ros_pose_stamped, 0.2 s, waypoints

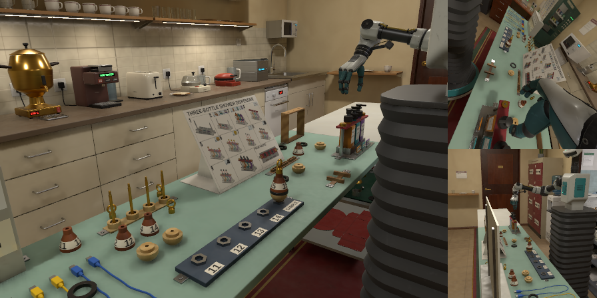R 395 -489 280, 0 -1 -100, 36 93 -1, 72, tips 15 3 124, 23 90 126, 7 89 125, -10 40 66, -21 39 59. Base. Camera -51 891 459, 61 -74 -29, -78 -63 -3
pose: {position: {x: 0.3952, y: -0.4889, z: 0.2804}, orientation: {x: 0.182, y: 0.983, z: -0.003, w: 0.002}}
gripper: {position: 0.0716}
thumb: {thumb_x: 0.0148, thumb_y: 0.0029, thumb_z: 0.1241}
index: {index_x: 0.0235, index_y: 0.0896, index_z: 0.1257}
middle: {middle_x: 0.0066, middle_y: 0.0894, middle_z: 0.1254}
ring: {ring_x: -0.0100, ring_y: 0.0403, ring_z: 0.0663}
little: {little_x: -0.0214, little_y: 0.0395, little_z: 0.0591}
base: {forward: 0.0000, left: 0.0000, turn_left: 0.000}

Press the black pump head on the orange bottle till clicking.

pose: {position: {x: 0.3800, y: -0.4897, z: 0.2999}, orientation: {x: 0.182, y: 0.983, z: 0.001, w: 0.001}}
gripper: {position: 0.0714}
thumb: {thumb_x: 0.0147, thumb_y: 0.0038, thumb_z: 0.1241}
index: {index_x: 0.0234, index_y: 0.0891, index_z: 0.1259}
middle: {middle_x: 0.0066, middle_y: 0.0890, middle_z: 0.1255}
ring: {ring_x: -0.0101, ring_y: 0.0403, ring_z: 0.0655}
little: {little_x: -0.0211, little_y: 0.0394, little_z: 0.0592}
base: {forward: -0.0001, left: 0.0000, turn_left: 0.000}
